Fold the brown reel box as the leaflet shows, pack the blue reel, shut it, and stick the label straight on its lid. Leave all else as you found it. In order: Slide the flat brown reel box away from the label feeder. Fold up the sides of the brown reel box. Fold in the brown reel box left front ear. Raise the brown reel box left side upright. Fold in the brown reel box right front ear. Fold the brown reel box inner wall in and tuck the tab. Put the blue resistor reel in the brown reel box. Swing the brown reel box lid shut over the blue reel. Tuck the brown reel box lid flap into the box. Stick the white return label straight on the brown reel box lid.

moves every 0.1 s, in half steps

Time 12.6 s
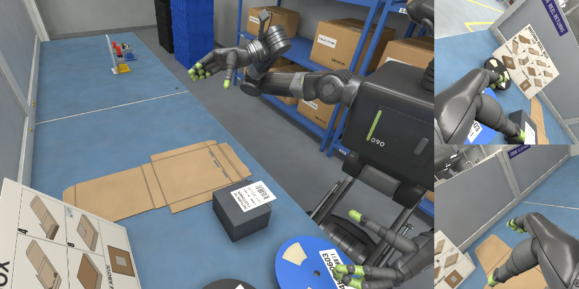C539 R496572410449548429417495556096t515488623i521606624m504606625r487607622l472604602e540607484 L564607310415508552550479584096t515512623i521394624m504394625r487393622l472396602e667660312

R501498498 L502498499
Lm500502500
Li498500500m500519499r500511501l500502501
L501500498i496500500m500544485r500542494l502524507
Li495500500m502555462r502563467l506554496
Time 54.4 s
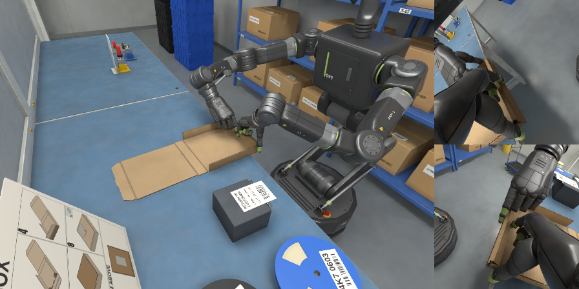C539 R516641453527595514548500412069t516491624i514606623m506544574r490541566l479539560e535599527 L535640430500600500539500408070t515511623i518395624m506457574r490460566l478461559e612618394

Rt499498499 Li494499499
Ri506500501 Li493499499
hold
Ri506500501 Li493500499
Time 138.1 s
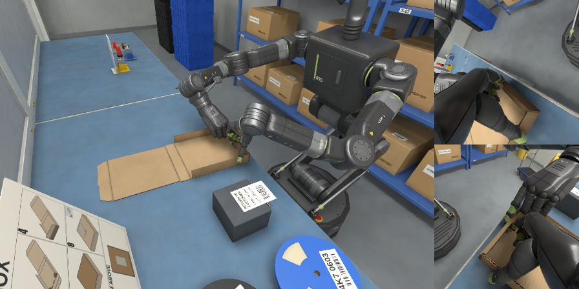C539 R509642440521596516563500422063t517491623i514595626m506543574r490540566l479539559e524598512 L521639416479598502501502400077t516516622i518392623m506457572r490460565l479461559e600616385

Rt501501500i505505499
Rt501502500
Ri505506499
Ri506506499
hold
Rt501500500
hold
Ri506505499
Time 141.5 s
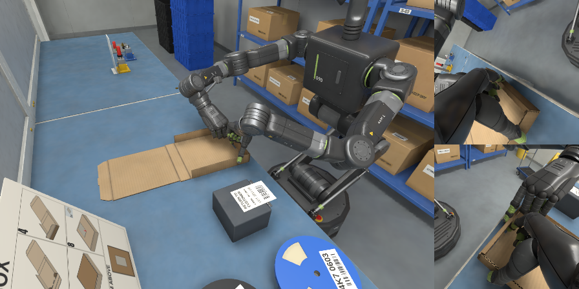C539 R509642440521596516562500422062t519492623i516595626m506543574r490540566l479539559e524598512 L521639416479598502501502400076t516515622i519391623m506457572r490460565l479461559e600616385

Rt499501501i505506499
Ri505507498
hold
Rt499501500i504507498
hold
Ri504506499
Rt499501500i505505500
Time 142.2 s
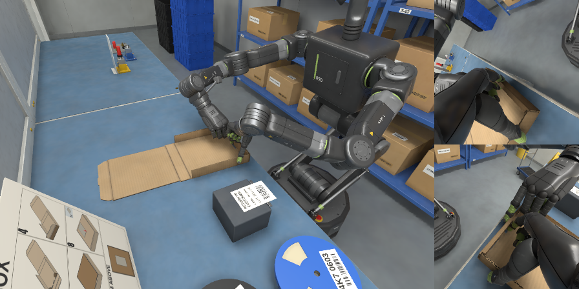C539 R509642440521596516562500422063t518492623i516596625m506543574r490540566l479539559e524598512 L521639416479598502501502400076t516515622i519391623m506457572r490460565l479461559e600616385

Rt499500500i505504500
hold
Ri504504500
Ri504504500
hold
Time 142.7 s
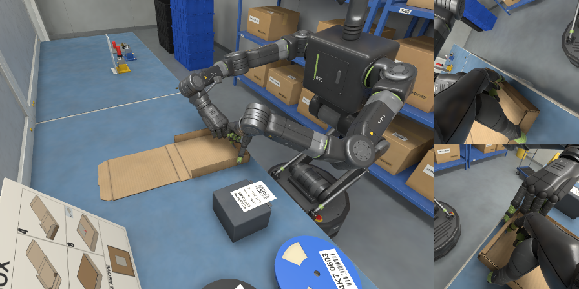C539 R509642440521596516562500422063t518491623i515595626m506543574r490540566l479539559e524598512 L521639416479598502501502400076t516515622i519391623m506457572r490460565l479461559e600616385

hold
Ri504505499
Ri504506499
Ri504507498
Ri504508498
Ri505508498
Ri505508498
Rt500501500
hold
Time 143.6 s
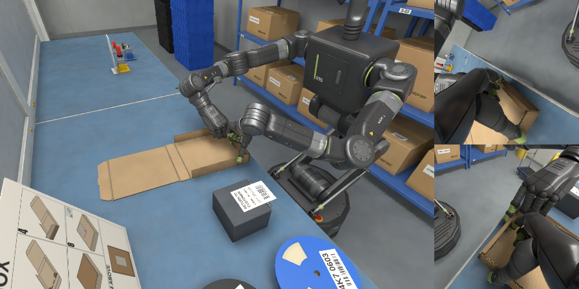C539 R509642440521596516562500422063t519492623i516597625m506543574r490540566l479539559e524598512 L521639416479598502501502400076t516515622i519391623m506457572r490460565l479461559e600616385

hold
Ri504506499
hold
Ri505505500
Ri505504500
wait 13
R509500502
R508502500
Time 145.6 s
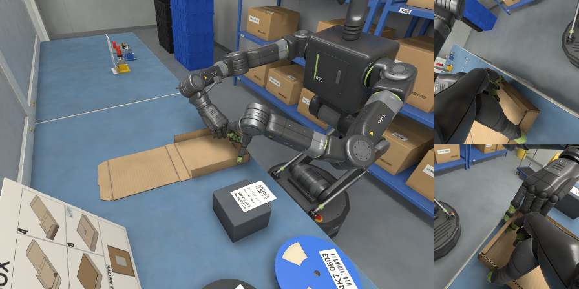C539 R509642440521596516562500422063t519492623i516596626m506543574r490540566l479539559e524598512 L521639416479598502501502400076t516515622i519391623m506457572r490460565l479461559e600616385

R508504500
R508506500i504505499 L498502501
R508508500t499500500
R506508500 L498502501500496500500
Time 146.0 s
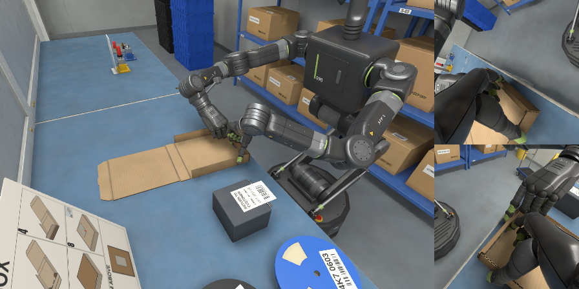C539 R509643440521596516562499422063t519491623i516596626m506543574r490540566l479539559e524598512 L521639416479598502501502400076t516515622i519391623m506457572r490460565l479461559e600616385

R504506499
R504506499i503503500 L500502500
Ri502502500
Ri502501500
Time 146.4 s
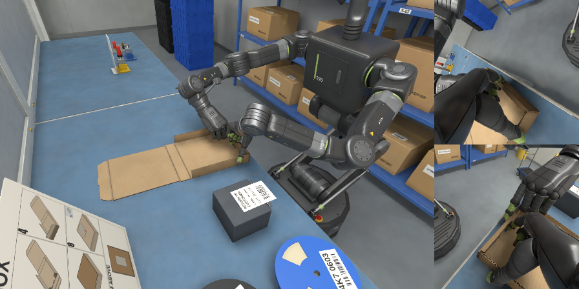C539 R508643439521596516563499422065t520491622i517598626m506543574r490540566l479539559e525598511 L521639416479598502502503400076t515515622i518391623m506457572r490460565l479461559e600616385

Rt497501500i501501500
hold
Ri501500500
Rt496501500
Ri500501500
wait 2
Rt496501500
hold
Ri500501499
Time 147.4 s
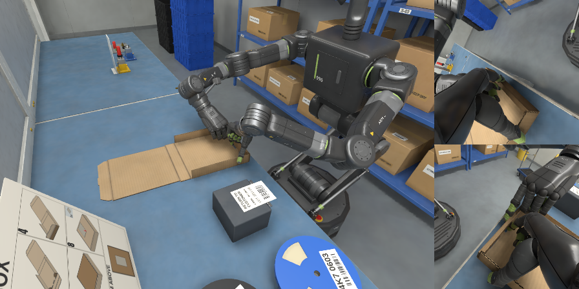C539 R509643440521596516563499422065t518491622i516597626m506543574r490540566l479539559e525599511 L521639416479598502502503400076t515515622i518391623m506457572r490460565l479461559e600616385

R504504499500498500500i500502499
hold
Rt496502500
Ri500501500
hold
Ri499500500
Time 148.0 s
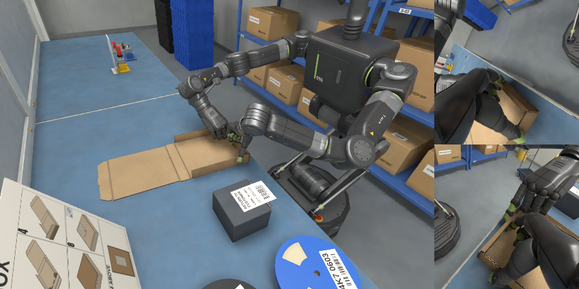C539 R509643440521596515563498422064t517491622i516598626m506543574r490540566l479539559e525599511 L521639416479598502502503400076t515515622i518391623m506457572r490460565l479461559e600616385

hold
Ri500499500
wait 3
Ri500498501
hold
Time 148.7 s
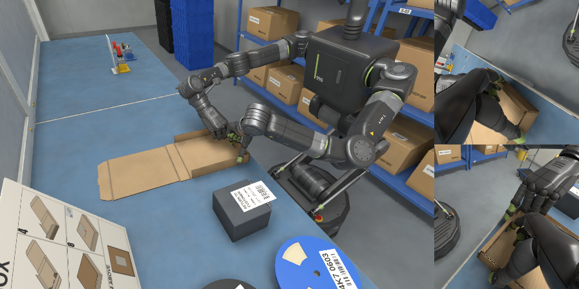C539 R509643439521596515563498422064t517491622i515597626m506543574r490540566l479539559e525599511 L521639416479598502502503400076t515515622i518391623m506457572r490460565l479461559e600616385

Ri500497501
hold
Rt496501500i500498500
R506504500501502498500 L498500501500498506500
R507504502505508495500i500499500 L500500500501498512500e518508489
R509504504506512492500 L502498499505498517500
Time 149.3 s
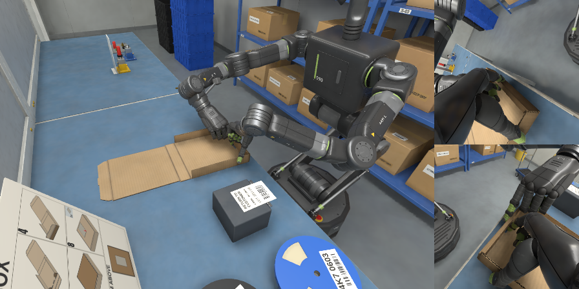C539 R509643440524596516561498421064t514491622i515596626m506543574r490540566l479539559e525599511 L521639416475597502502503400076t515515622i519391623m506457572r490460565l479461559e602617384

R510504506506512492500 L502498499505498517500
R510504506505510495500t500501500 L502496499509498518500
Rt501501500 L502492499513496519500
Rt502501501 L499490498515490517500
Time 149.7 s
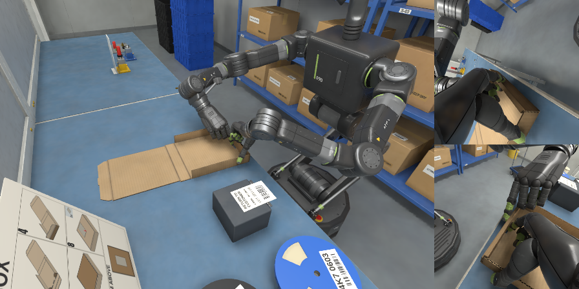C539 R510643440528594516555498416063t513492622i514596626m506543574r490540566l479539559e524600514 L521638416464593508501509400076t514515622i519392623m506457572r490460565l479461559e607621382

R504504501502498499500i501499501 L496490499511484512500
Rt502501501i502499501 L494492500508484508500
Rt502501500 L494492500
R509504502i503500500
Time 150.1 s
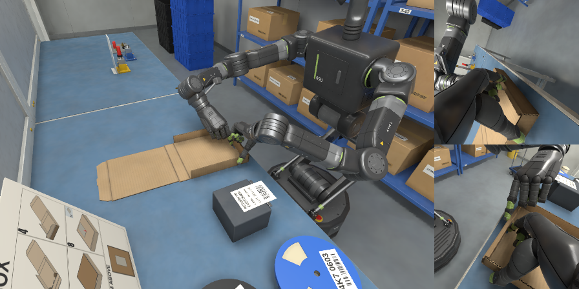C539 R509643440529594516554498416063t515491623i514596626m506543574r490540566l479539559e524600513 L521638416458590510507514401075t514515622i522393624m506457572r490460565l479461559e611624381

Rt502500500i504501500
Ri504502499
Ri504503499
Rt501501500
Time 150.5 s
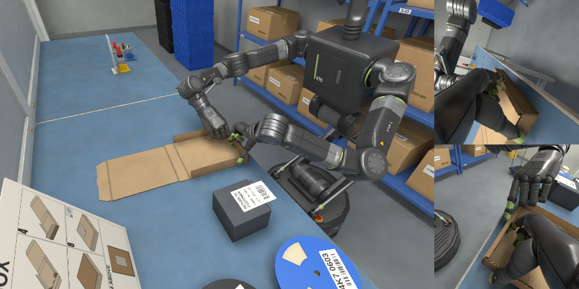C539 R509643440529594516554498416064t517491623i514597625m506543574r490540566l479539559e524600513 L521638416458590510507514401075t514515622i522393624m506457572r490460565l479461559e611624381

Rt501501500
hold
Rt501500500i504501501
Ri505500501
Ri505499501
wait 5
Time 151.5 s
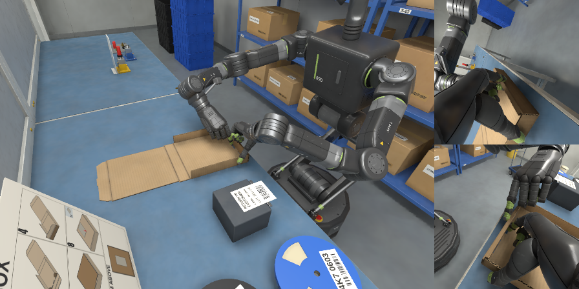C539 R509643440529594516554498416063t518491622i515596626m506543574r490540566l479539559e524600514 L521638416458590510507514401075t514514622i522393624m506457572r490460565l479461559e611624381

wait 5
Ri505500500
hold
hold
hold
Ri505499501
Ri505498501
hold
Ri505498501 L496492499504496501500
Ri505497501 L498488499511500501500
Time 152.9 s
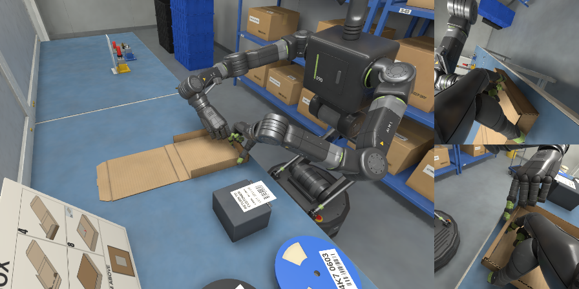C539 R509643440529594516554498416063t518491622i516596626m506543574r490540566l479539559e524600514 L521638416458590511507515401075t514514622i521392623m506457572r490460565l479461559e611624381

L499486496517502502500
Ri504497501 L499492498513498501500
L497496503504492501500t499497501r500500499
Rt498501500i502497501 Lm500500502r500500501l500500501
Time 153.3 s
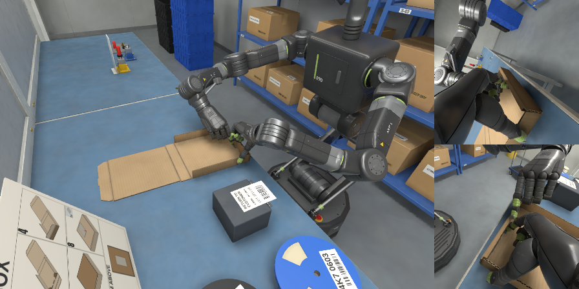C539 R510643440529594516554498416063t520491622i518595626m506543574r490540566l479539559e524600514 L520636415457589516509522403073t517514623i515396624m506457572r490460565l479461558e611625381

L499498504500496500500
Ri501498501 Lt498496501
Rt497501501 Lt498495502
Ri501498500 Lt497495502
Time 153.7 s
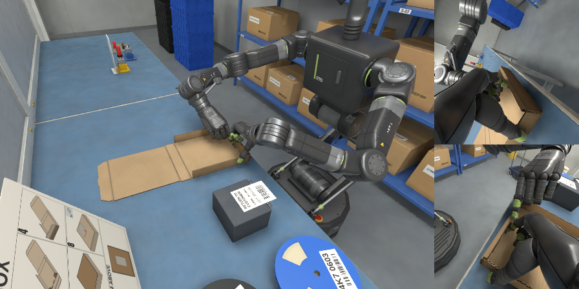C539 R510643440529594516554498416064t519490622i517595627m506543574r490540566l479539559e524600514 L520636415457589516510522403072t516514623i515396624m506457574r490460566l478461559e611625381

Ri500499500 Lt497494502
Ri501500500
Rt497502500i501500500
Ri501500500 Lt497493502
Rt497502500i500499500
Ri500501500
Ri500501500 Lt498492502
hold
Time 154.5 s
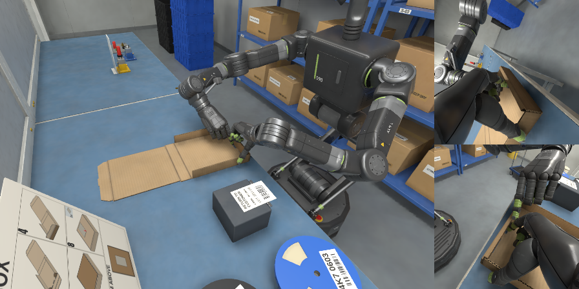C539 R510643440529594516554498416063t517491623i516596626m506543574r490540566l479539559e524600514 L520636415457589516511522403071t515512623i515396624m506457574r490460566l478461559e612625381

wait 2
Lt498492502
Ri500502499
Rt499502500
hold
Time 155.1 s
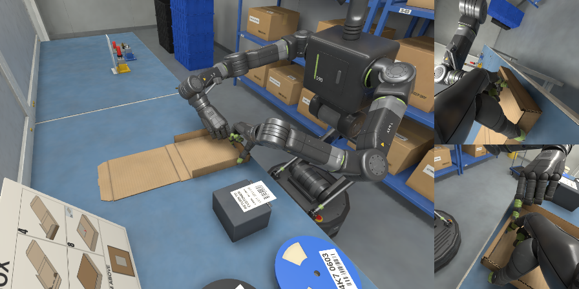C539 R510643440529594516555498416063t518492623i516596626m506543574r490540566l479539559e524600514 L520637415457589516511522403070t515512623i515396624m506457574r490460566l478461559e612625381

hold
Li500499500
hold
Ri499501500 L503496505498510501500t497492502
Ri499500500 L506498507498516501500
L504500509492512500500t497492502
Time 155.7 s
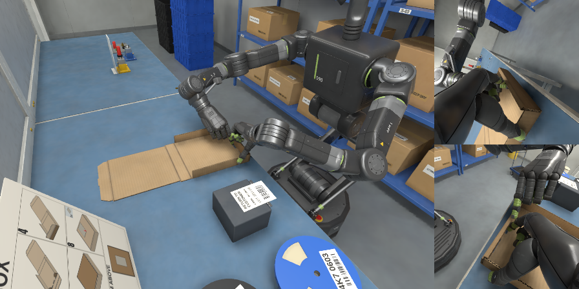C539 R510643440529594516555498416062t518492623i515596626m506543574r490540566l479539559e524600514 L521637415458589517506521402070t515512623i515397625m506457574r490460566l478461559e611624381

L501502512485504500500t497491502
Ri500499500 L499504513485500500500
L497506513485498500500
R502504499 L497510513485498498500
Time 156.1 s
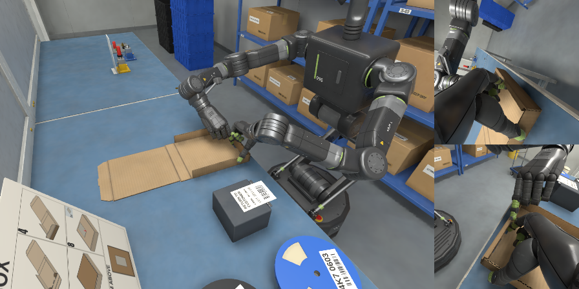C539 R510643440529594516555498416062t518492623i515595626m506543574r490540566l479539559e524600514 L521637416458590510506514401070t516511623i513396624m506457574r490460566l478461559e610623381

Ri500499501 L497510513485498498500i503500500
L497512513487500499500t496491502
Ri500498501
Ri500499500 Li504499501
